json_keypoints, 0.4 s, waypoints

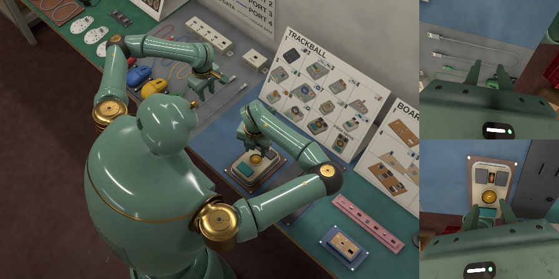R 411 -47 103, 0 0 -100, 35 -94 0, 45. L 449 237 116, 0 -1 -100, -100 -2 0, 36. Base. Camera -178 -669 1551, 30 45 -84, 74 -67 -9
{"right": {"points": [410.8, -47.0, 223.4, 399.1, -16.3, 103.5, 422.1, -77.0, 103.3]}, "left": {"points": [449.2, 237.5, 236.4, 421.4, 236.3, 116.4, 477.2, 237.4, 116.4]}, "base": [0.0, 0.0, 0.000]}

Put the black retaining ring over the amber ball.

{"right": {"points": [410.7, -47.5, 223.7, 398.9, -16.8, 103.8, 422.5, -77.4, 103.6]}, "left": {"points": [448.6, 236.7, 236.4, 421.4, 236.3, 116.3, 477.2, 237.4, 116.6]}, "base": [9.7, -33.1, 0.012]}
